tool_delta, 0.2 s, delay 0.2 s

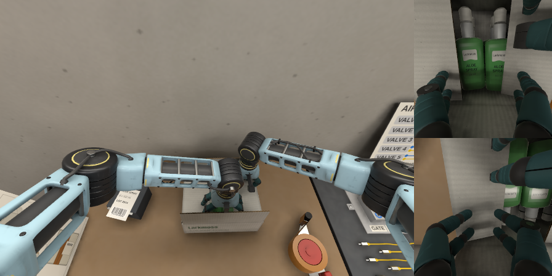R 135 645 339, 1 100 0, -100 1 -3, 36, tips 19 -25 130, 19 27 131, -19 26 131, -19 -24 130. L 53 643 243, -1 100 0, 100 1 3, 112, tips 19 66 131, 19 -66 131, -19 -66 131, -19 66 131. Base. Head 0 49. Camera 757, 0 75 66, 100 0 0

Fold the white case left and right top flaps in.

R497489433499500500502t500498501i500501500m500501500r500497501 L501501510499500500498t500500500i500505502m500505502r500501500 B500500500 E500500
